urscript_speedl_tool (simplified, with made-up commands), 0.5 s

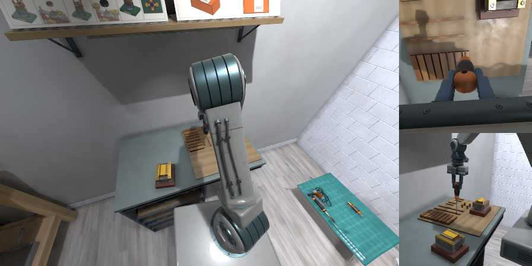R 38 541 550, -1 100 1, 31 1 -95, 31. Base. Camera 748, 0 73 68, 100 0 0

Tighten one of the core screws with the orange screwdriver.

speedl(in_tool([0.030, 0.017, -0.148, 0.00, 0.01, -0.09]), a=5)
rq_move(205)
set_base([0.000, 0.000, 0.000])
